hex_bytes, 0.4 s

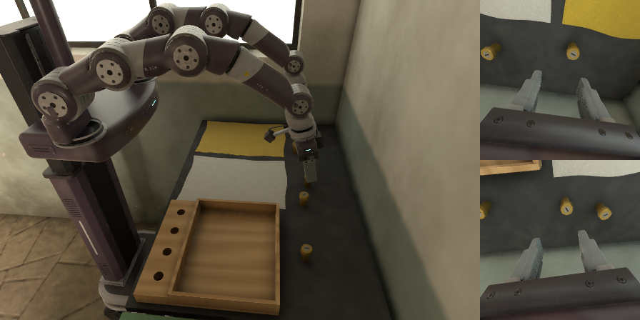R 187 523 634, 24 97 0, -1 0 100, 56. L 211 535 918, 20 98 -3, 15 0 99, 56. Base. Camera 687, -1 61 80, 100 2 0

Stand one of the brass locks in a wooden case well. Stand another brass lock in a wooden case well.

7FA7E780D7F98028026777F57E98078008008006777FB8C383C
